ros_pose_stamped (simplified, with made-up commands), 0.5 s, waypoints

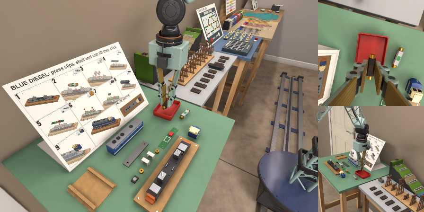R 516 -766 74, 1 1 -100, -12 99 1, 17. Camera 1024 -483 505, -66 -42 -62, -54 84 1
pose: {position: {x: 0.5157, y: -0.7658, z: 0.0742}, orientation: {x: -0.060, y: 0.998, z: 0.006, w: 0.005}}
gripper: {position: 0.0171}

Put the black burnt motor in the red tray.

pose: {position: {x: 0.4975, y: -0.7778, z: 0.0646}, orientation: {x: -0.064, y: 0.998, z: 0.000, w: 0.002}}
gripper: {position: 0.0120}
